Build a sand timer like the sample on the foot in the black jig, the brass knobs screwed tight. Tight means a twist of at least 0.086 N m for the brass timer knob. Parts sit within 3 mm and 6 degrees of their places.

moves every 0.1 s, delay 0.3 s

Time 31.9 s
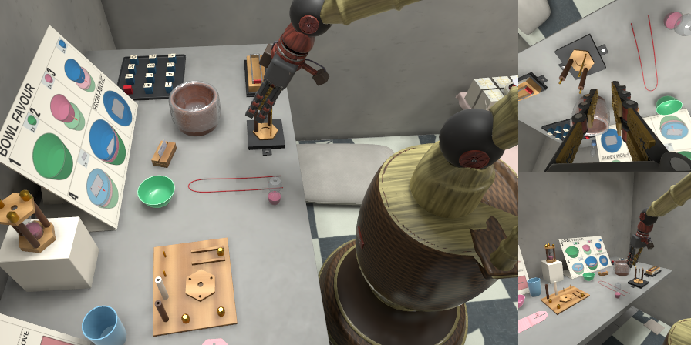C551 R497661427465593510475502403024e616562400

R482501449498487500500
R482501449499488500500e482501500
R483501449499488500500e481502498
R483502448498488500500e479501496
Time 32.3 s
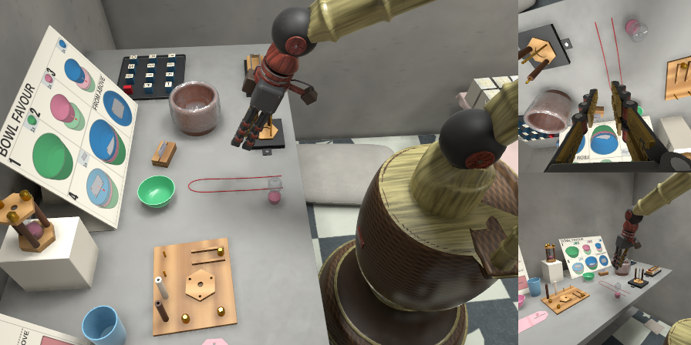C551 R489661405466594503493501400024e610561401

R482501449498489500500e477500494
R483503449499489501500e476501493
R483504449499489501500e476502491
R483504450498489501500e475504489
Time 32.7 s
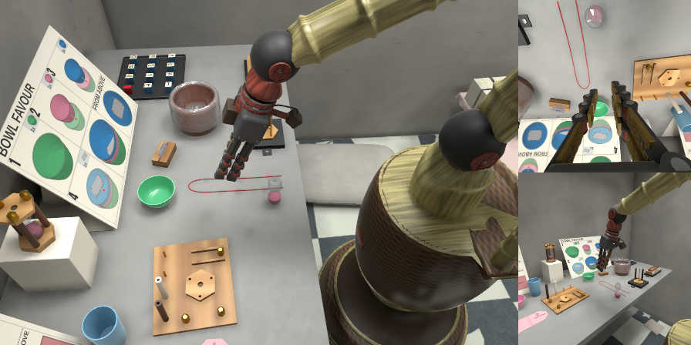C551 R482661385466594498508501400024e603562400

R482505450498490501500e474505487
R482506450498490502500e474505485
R483508450498491502500e474506484
R483509450498491502500e474508482
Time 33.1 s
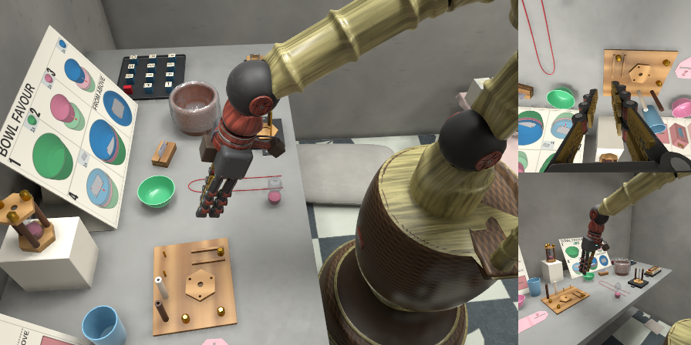C551 R472663361467594492525500403024e589564394

R483509450499491503500e474510481
R483510451499492503500e475510480
R486509459498494502500e478510483
R490507470498495502500e484508487
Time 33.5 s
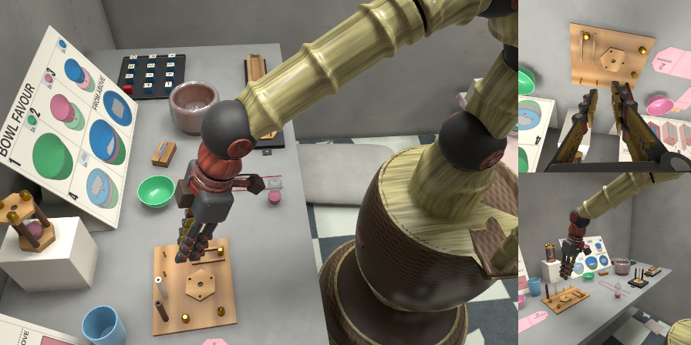C551 R464666339466593487538501407024e578567387

R495505483e490505492
R499502493e495501497
R501501500499499501500e498500499
Re498500500
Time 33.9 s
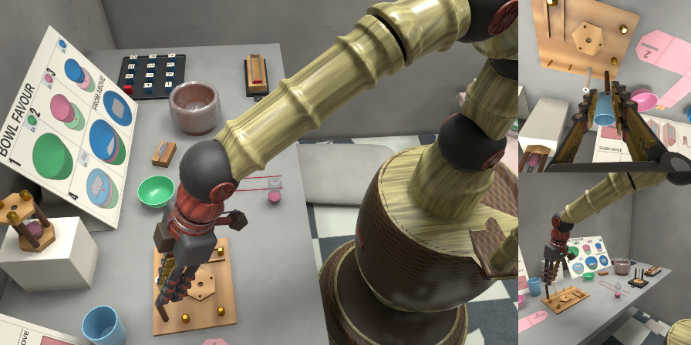C551 R459669325465592484544501410024e572571381

R500501501
hold
hold
hold
